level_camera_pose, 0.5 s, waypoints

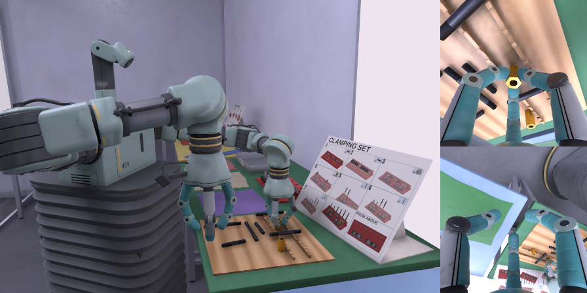R -30 276 577, 0 100 0, -9 0 100, 40, tips 0 -29 147, 24 14 147, -24 14 147. L 172 450 962, 0 100 0, 99 0 12, 14, tips 0 15 146, 13 -7 146, -13 -7 145. Base. Camera 486, -1 20 98, 100 3 0
R492569394500600500491500600040t500500500i500500500m500500500 L543613490500600500599500512014t500500500i500500500m500500500 B500500500

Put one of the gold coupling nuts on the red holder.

L544595495500600500599500512000t500490496i488508493m512506493
